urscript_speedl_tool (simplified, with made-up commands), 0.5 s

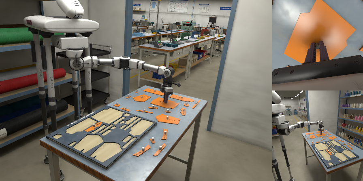R 251 603 1408, 0 100 0, 26 0 -96, 12. Base. Camera 622, 2 35 94, 100 -6 0

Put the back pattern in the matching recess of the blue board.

speedl(in_tool([-0.014, 0.006, -0.080, 0.00, 0.00, -0.05]), a=5)
rq_move(255)
set_base([0.000, 0.000, 0.000])
